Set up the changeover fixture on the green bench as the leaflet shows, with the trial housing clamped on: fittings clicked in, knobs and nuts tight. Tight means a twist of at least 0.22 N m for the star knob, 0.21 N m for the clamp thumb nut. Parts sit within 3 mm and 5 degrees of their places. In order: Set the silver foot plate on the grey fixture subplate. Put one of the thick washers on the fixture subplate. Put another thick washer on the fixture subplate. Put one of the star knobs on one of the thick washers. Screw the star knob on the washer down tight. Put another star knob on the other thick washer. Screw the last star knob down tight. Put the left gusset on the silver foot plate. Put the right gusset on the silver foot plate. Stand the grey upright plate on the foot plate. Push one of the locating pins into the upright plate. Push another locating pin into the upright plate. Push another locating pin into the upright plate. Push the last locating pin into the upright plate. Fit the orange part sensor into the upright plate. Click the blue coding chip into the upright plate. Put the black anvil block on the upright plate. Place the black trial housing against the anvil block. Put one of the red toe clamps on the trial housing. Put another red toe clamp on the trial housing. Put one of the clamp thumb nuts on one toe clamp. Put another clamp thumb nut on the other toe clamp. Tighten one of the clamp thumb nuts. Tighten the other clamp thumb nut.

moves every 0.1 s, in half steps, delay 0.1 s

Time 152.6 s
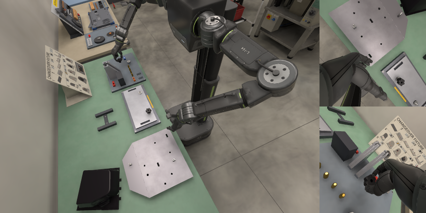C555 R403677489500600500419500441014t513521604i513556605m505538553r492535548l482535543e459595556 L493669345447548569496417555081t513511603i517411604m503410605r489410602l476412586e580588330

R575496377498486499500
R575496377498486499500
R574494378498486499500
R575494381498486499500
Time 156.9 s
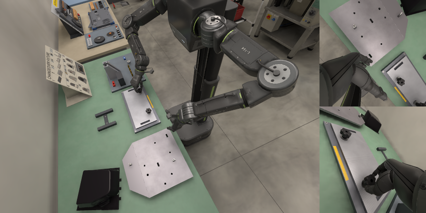C555 R445689419499600500438500421014t513520604i512557605m505538553r492536547l482535543e439620506 L494669345447548569496417555081t513511603i517411604m503410605r489410602l476412586e580588330

Rt500515496i503485496
Rt500517496i503484495
Rt500519495i503482494
R502502504t501521494i503480493
hold
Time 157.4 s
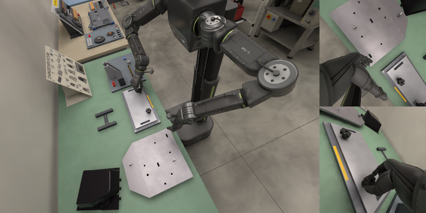C555 R445689419499600500438500421014t513521604i514556605m505538553r492536547l482535543e439620506 L494669345447548569496417555081t513511603i517411604m503410605r489410602l476412586e580588330

hold
Rt500510497i500490497
R503500502501498498500t499500500i499500500
Rt500499500i500501500
R500498503t500498500i500501500
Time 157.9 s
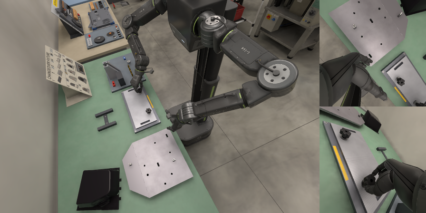C555 R445689419499600501438500421015t513520604i514557605m505538553r492536547l482535543e439620506 L494669345447548569496417555081t513511603i517411604m503410605r489410602l476412586e580588330

R500498503500500500500t500498500i500501500
Rt500497500i500502500
Rt500492500i500509500m500499503r500498502l500500501
Rt500487500i499515500m500500505r500498503l500498504
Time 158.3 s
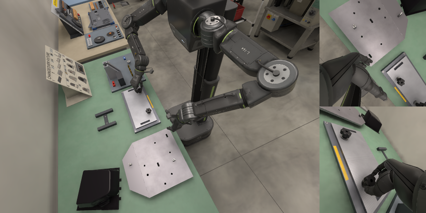C555 R445689419500600501438501421018t512518604i514559606m505538553r492536547l482535543e439620506 L493669345447548569496417555081t513511603i517411604m503410605r489410602l476412586e580588330

Rt500484500i499518500m500500505r500498506l500499503
Rt500482500i499518499m500500505
R503498507501500498500i500512499m500500504l501499503
R506498509502500497500m500499504r500500502
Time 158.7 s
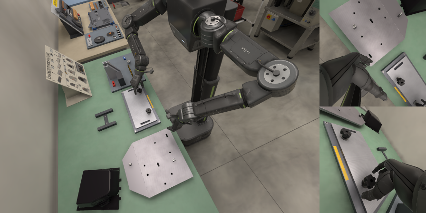C555 R445689419500600501438501421045t512500605i513579606m505537558r492534553l481534546e439620506 L494669345447548569496417555081t513511603i517411604m503410605r489410602l476412586e580588330

R506496512505500496500i500502500r500500502
R506496512505500496500l500500501
R506496512505500496500l500500501
R507496510505500496500
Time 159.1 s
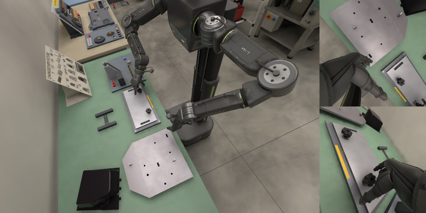C555 R446688420501600503438503421055t512493604i513586605m505536562r492534555l482532549e439619506 L494669345447548569496417555081t513511603i517411604m503410605r489410602l476412586e580588330

R507496510505500496500
R507496510505500496500
R506496512503500495500
R508496513505500493500
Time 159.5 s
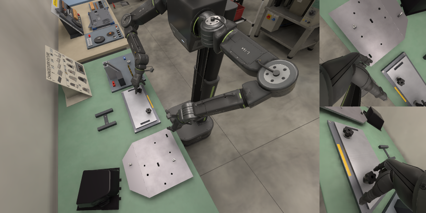C555 R447688421504600506438507421055t512493604i513585605m505536562r492534555l482532550e439619507 L494669345447548569496417555081t513511603i517411604m503410605r489410602l476412586e580588330

R506496512506500495500
R506496512506500495500
R507496510505500496500
R506496512505500496500
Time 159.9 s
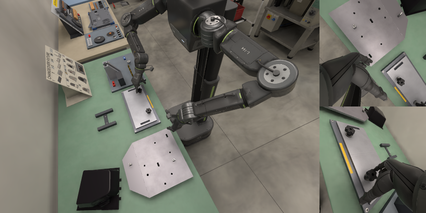C555 R448687423507599509439511422055t512493604i513585605m505536562r492534555l482532550e438618507 L494669345447548569496417555081t513511603i517411604m503410605r489410602l476412586e580588330

R501498520
R494498530e498486520
R495500538
R503500541i499496501
